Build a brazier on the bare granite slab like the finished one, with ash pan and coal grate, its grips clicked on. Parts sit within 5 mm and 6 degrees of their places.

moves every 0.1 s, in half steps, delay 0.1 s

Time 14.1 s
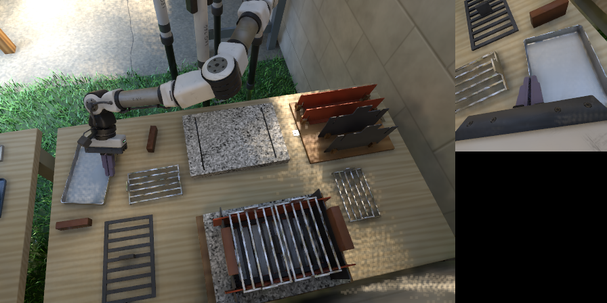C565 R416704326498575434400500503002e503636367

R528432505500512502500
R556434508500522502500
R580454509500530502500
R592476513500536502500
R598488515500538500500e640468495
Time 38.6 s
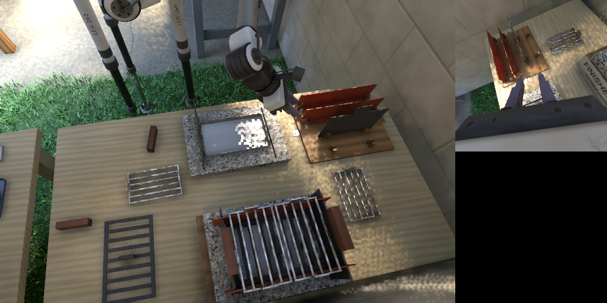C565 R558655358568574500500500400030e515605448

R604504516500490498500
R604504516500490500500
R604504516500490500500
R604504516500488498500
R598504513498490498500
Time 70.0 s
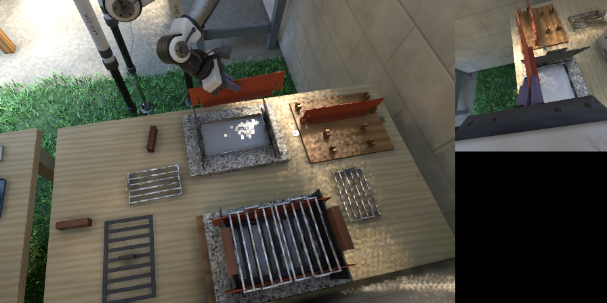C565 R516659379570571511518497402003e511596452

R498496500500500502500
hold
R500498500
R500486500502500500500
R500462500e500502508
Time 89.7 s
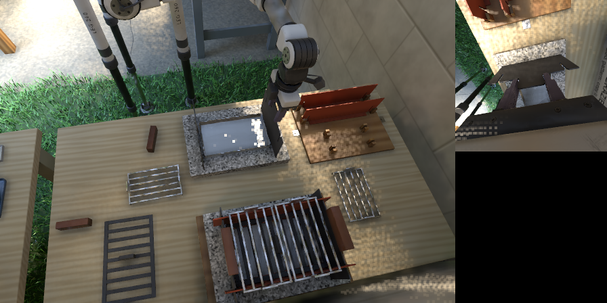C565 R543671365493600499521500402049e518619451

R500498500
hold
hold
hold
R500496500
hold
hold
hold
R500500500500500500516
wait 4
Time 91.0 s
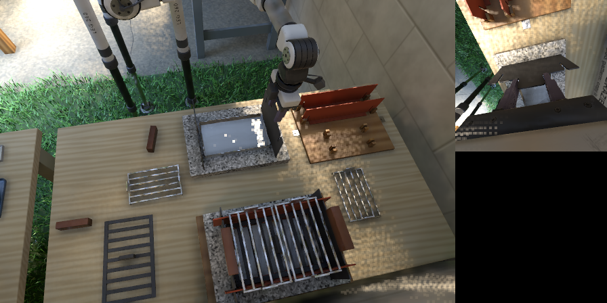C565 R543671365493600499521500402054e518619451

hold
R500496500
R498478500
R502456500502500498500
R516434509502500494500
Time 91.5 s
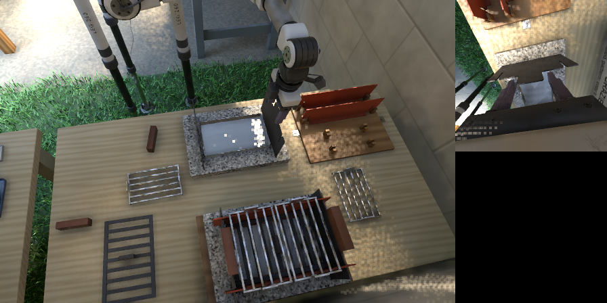C565 R543669365493600499521501402065e518618450

R533432519502500488500
R563462536505500478500
R588498549507500470500
R598518556507500466500
R598522556507502464500
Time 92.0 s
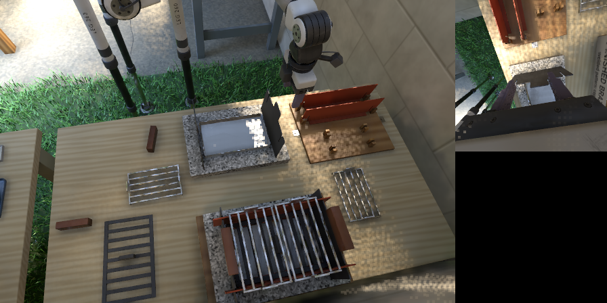C565 R556658372508600503521501402065e516610453

R598524556507502464500
R596524553507502466500
R596524555507502466500
R596522553507502464500
R590520551507502466500
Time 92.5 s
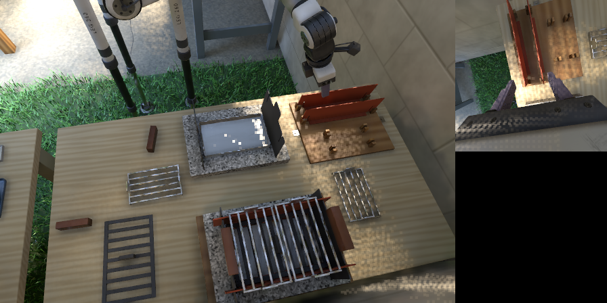C565 R583664387539592509520501402065e515610460

R580518545505502470500
R561516534503500476500
R541510523503500484500
R522504511
R506502502500500496500
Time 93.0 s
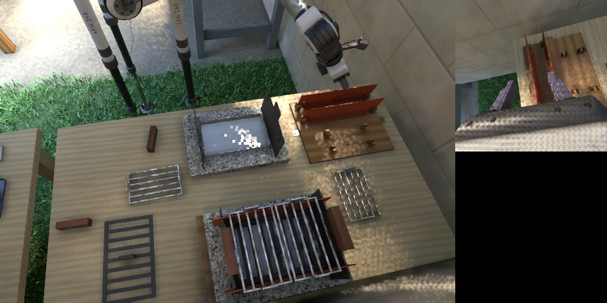C565 R602668397559580512519501402065e515613463

R500502498500500498500
hold
R500506500500500500464
R508526502
R516548503
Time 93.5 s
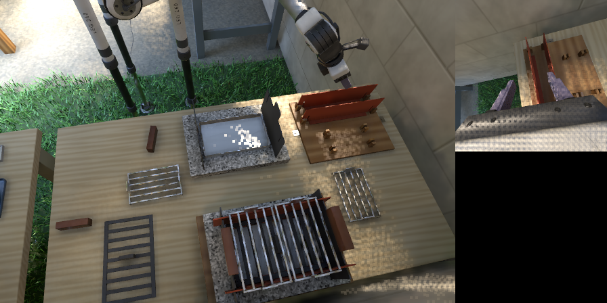C565 R602668398560579513519501402065e515614463

R520564503
R520568505498500500500
R514558502
R510546502
R506538500
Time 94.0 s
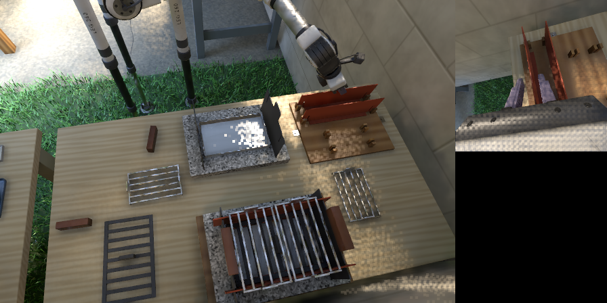C565 R607684399560579512519500402029e516623461

R504534500
R502520500
hold
hold
hold
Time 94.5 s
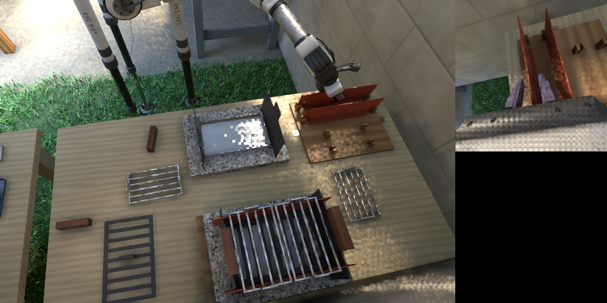C565 R608691399560579512519500402029e517626460

hold
R500500500500502500470
hold
R500500500500500500500
hold
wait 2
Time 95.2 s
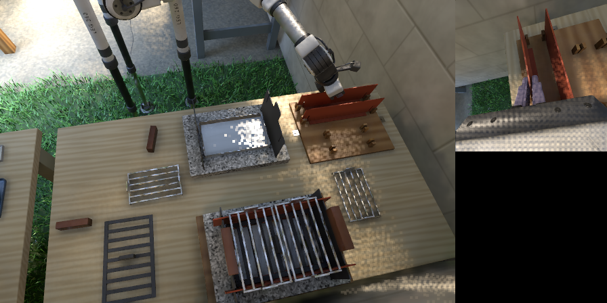C565 R608691399560579511519500402003e517626460

hold
hold
R500474500
R500446500
R494414498
R480398495
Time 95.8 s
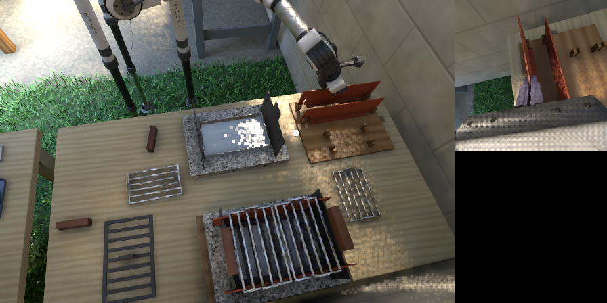C565 R608684399560579512519500402003e517624461

R452404490
R428420485
R413434481
R405442479
R403446479
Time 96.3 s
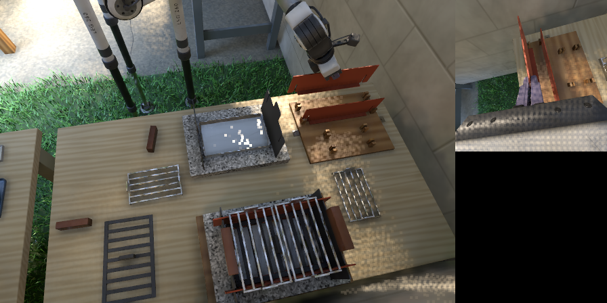C565 R591662395560579511519500402003e513610466

R403448479
R401450478
R397456478
R395464476e496492504
R395468476e504510500
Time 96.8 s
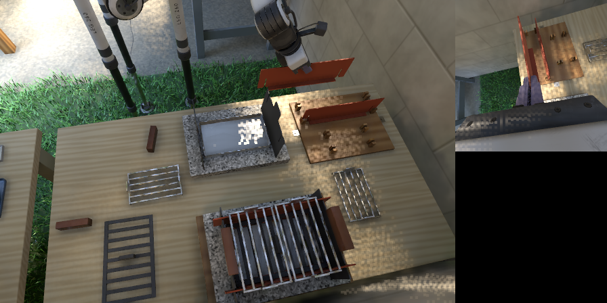C565 R564650390560579512519501402003e508599470

R393476476498500500500
R391482476
R389488476
R389494474
R391498474
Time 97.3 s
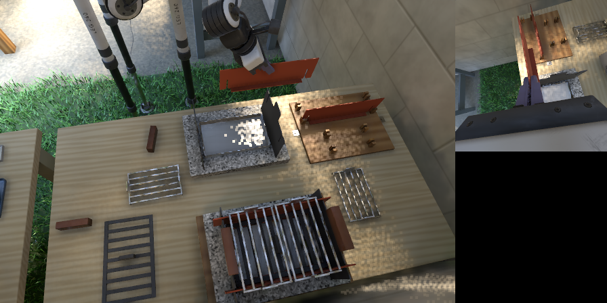C565 R535646384561579512519500402003e508598467

R395502476
R413520483
R436540488
R466548493e507500474
R486542496e503498484
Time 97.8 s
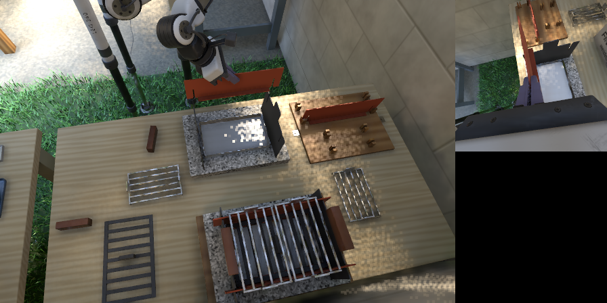C565 R513652379561579512519500402003e511595456

R494522500500502500500e500500494
R496506500e500500498
R500498500500500500500
R500496500
hold
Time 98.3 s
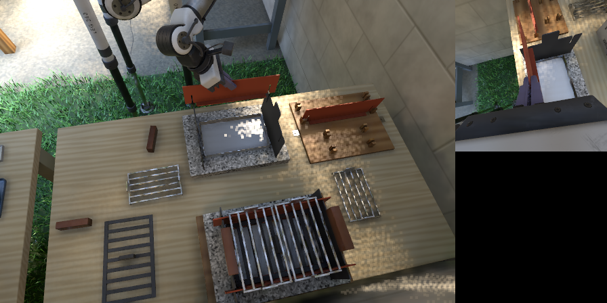C565 R512657379561579511518500402003e511595454

hold
hold
R498494500
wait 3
R502500502
R504502502500500502500
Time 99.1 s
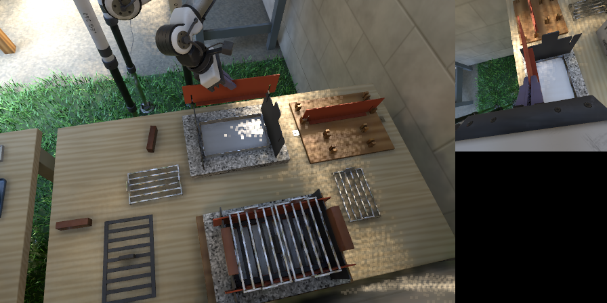C565 R512656378561579511518500402003e511595453

R506504502
R506506502500498502500
R502508502
R500506500
R500506500
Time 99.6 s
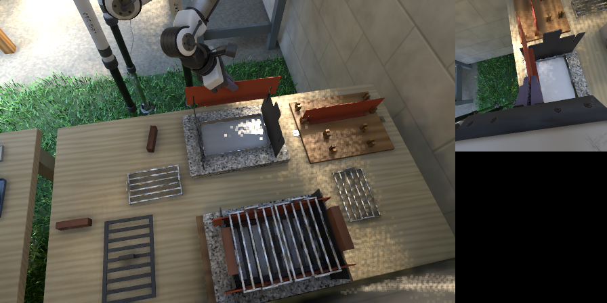C565 R513659379559580512519501402003e512596454

R500508500
R500508500
R498508500
R498508500
R498508500
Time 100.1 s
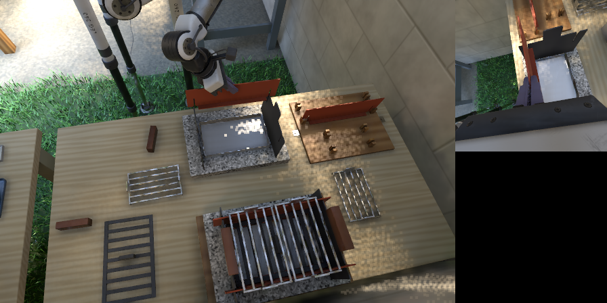C565 R513662379559580512519501402003e512598454

R500508500
R500508500
R498508500
R498508500500500502500
R498508502
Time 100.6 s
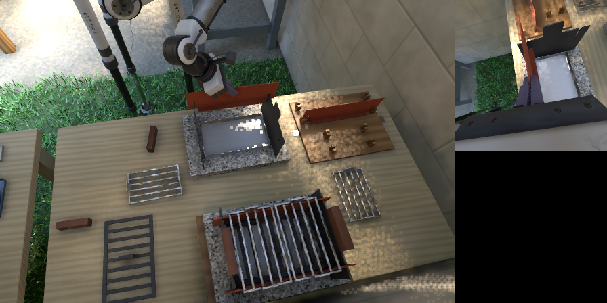C565 R513665379559580512519501402003e513599453

R500508502
R500508500
R498508500
R498508500
R498508500
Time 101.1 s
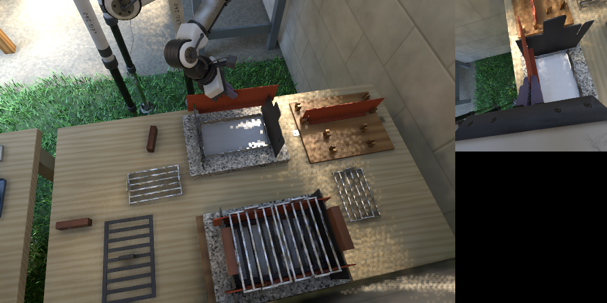C565 R513668379558580512519501402003e514601453

R500508500
R500508500
R498508500
R498508500
R498508500
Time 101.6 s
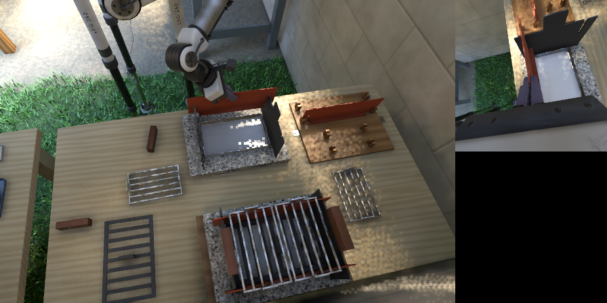C565 R513671379558580512519501402003e514602452

R498508500500500498500
R496508500
R496508500
R498506500
R498506500500500498500
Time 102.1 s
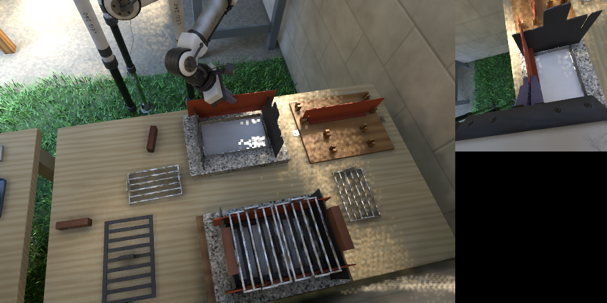C565 R513674379559580512519501402003e515604451

R498508500
R498508500
R498508500
R496508500500500498500
R496508500
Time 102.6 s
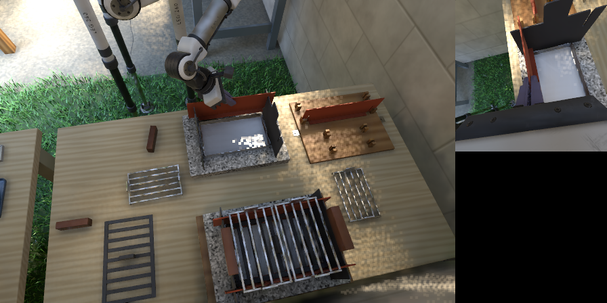C565 R513677379560579512519501402003e515605450

R498508500
R500508500
R500508500
hold
R498500502
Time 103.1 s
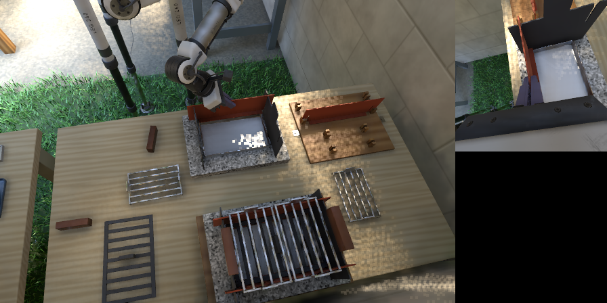C565 R512680379561579512519501402003e516607448

hold
hold
R500500500
R500502500500500502527
hold
hold
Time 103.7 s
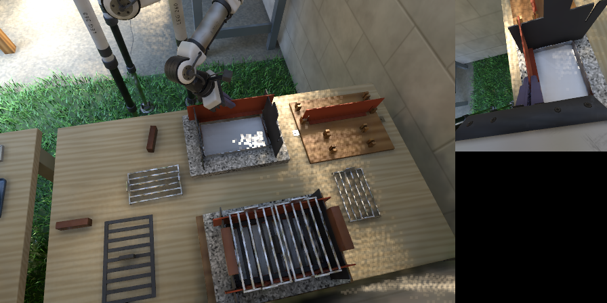C565 R512680379561579512519500402003e516607448

hold
hold
hold
R500492500
R500472500
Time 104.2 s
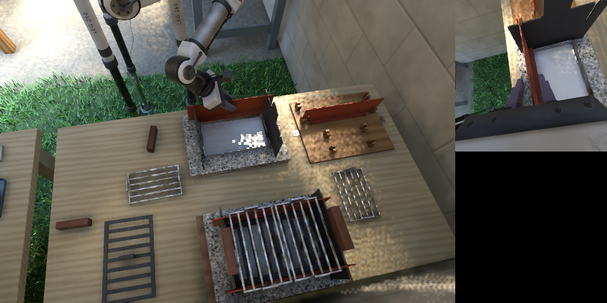C565 R512680379560579512519501402030e516607448

R506448500
R522430501
R544428504
R572446505
R592462505
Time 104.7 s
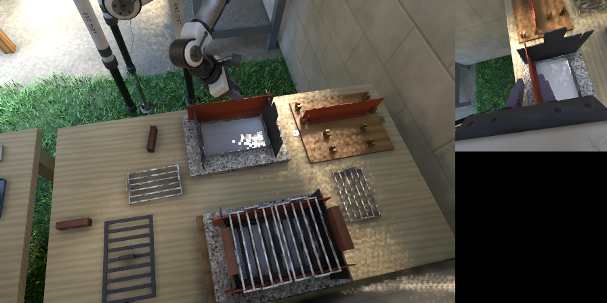C565 R519665379560579512518501402030e513600454

R600472506
R600478506
R602482506
R602486506
R602494506
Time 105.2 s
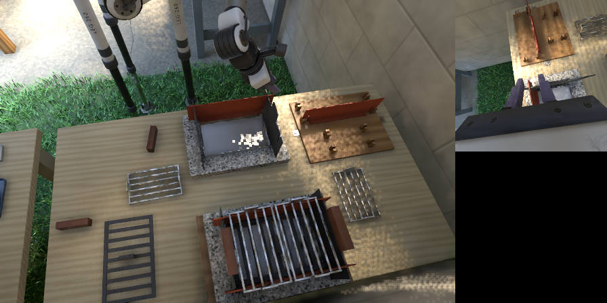C565 R546658380559580512519501402030e511599462

R602502506
R602506506
R602512504
R600520504
R600526504
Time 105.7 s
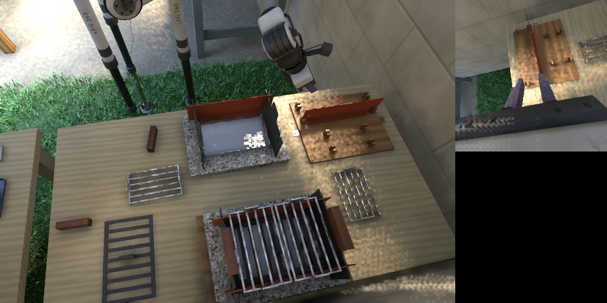C565 R574660382559580512519500402030e513604461

R598530503
R594530503
R588530503500500498500
R576526503
R556520500
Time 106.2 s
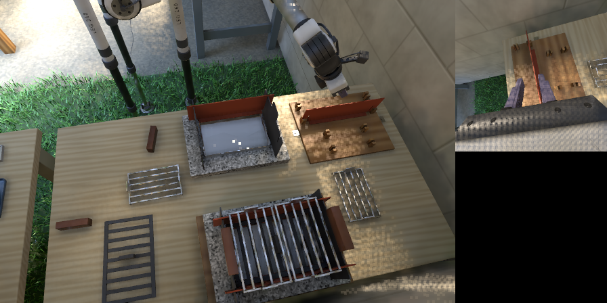C565 R599667383559580512519500402030e517612453

R536512499
R516508499
hold
hold
hold
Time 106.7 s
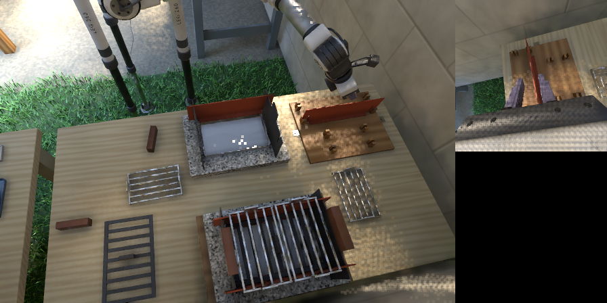C565 R606669383560579511519500402030e518616449

hold
R506522500
R512546502
R514562502
R514564502500500498500
R512556502
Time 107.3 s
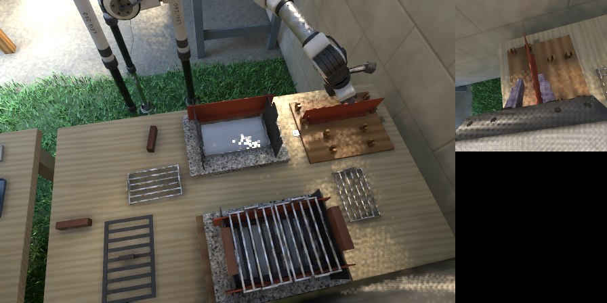C565 R608677384560579512519500402030e519620448

R508544500
R504536500
R504532502
R502520500
hold
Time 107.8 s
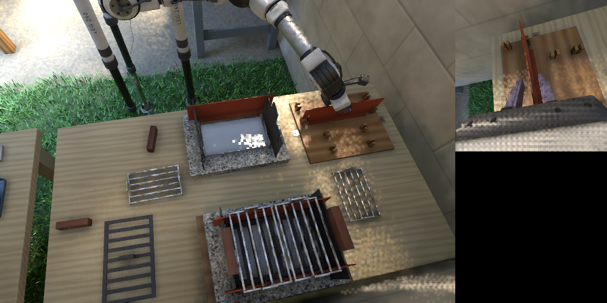C565 R610690384561579512519500402030e519627446

R500500500
hold
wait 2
R500498500500500500470
hold
R500500500
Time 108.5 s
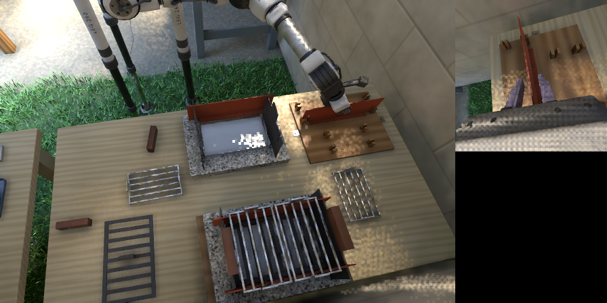C565 R610690384561579511519500402029e519627446

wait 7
R500502500
hold
hold
R500478500
R500452498
R498418494500506500500
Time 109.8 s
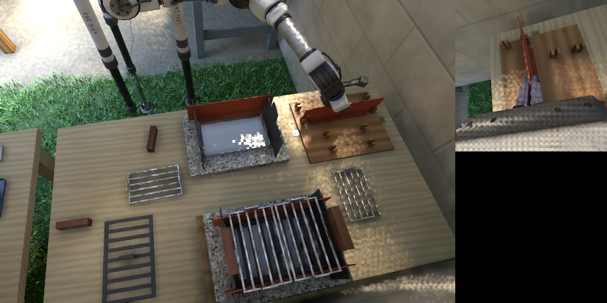C565 R610690384560579512519500402003e519627446

R488402488500514500500
R481412475500524498500
R475438469500532498500
R471460467500536498500
R471468467500536500500
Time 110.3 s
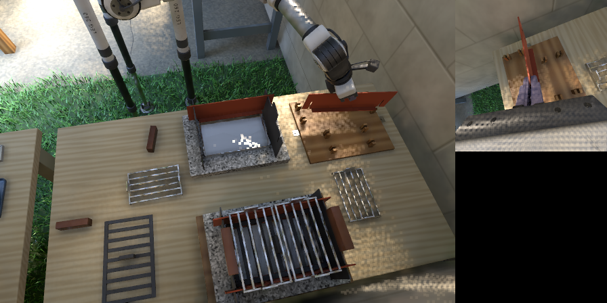C565 R607670379561579501502500400003e518617451

R469474467500536500500
R469474467500538500500
R469476467500538500500
R469474467500536500500
R467476467498536500500
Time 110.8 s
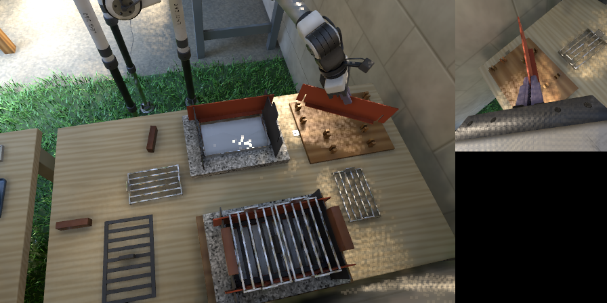C565 R598663370558579480467500406003e516615458

R467476467498536500500
R467476469500536498500
R467474469500536498500
R465476469500536500500
R465478469500536500500
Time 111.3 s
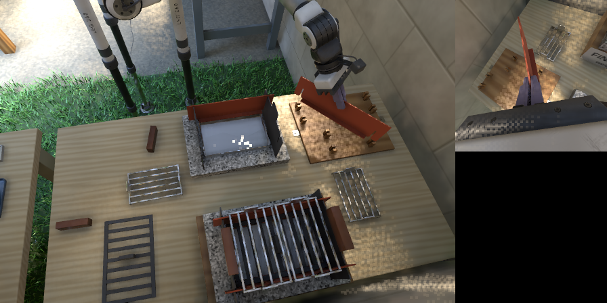C565 R590657361547579461436500423003e515615461

R463480471500536500500
R463480473498536500500
R463480475498536500500
R463482477500536500500
R461482479500536500500
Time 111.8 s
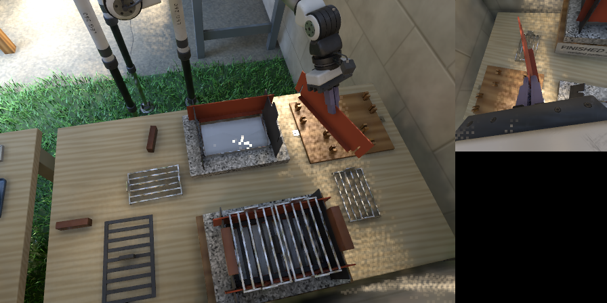C565 R580653353531579447414500449003e516618461

R461484479500536500500
R461484481500536500500
R461486483498536500500
R461486485498536500500
R459488485500536500500
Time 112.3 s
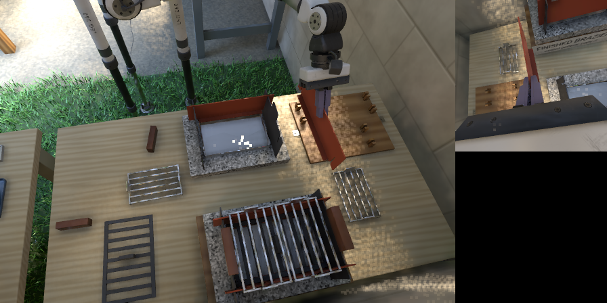C565 R569649348511579440402500482003e517622458

R456490486500536500500
R458490489500536500500
R458490491500536500500
R456490490498538500500
R456492490498538500500
